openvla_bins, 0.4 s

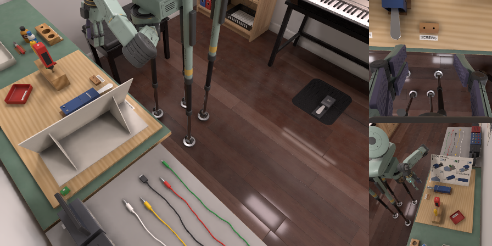R -404 -376 1135, -20 72 67, -72 -57 40, 66. Base. Camera 941, -1 -57 -82

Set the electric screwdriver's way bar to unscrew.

128 128 128 128 128 128 140 129 90 127
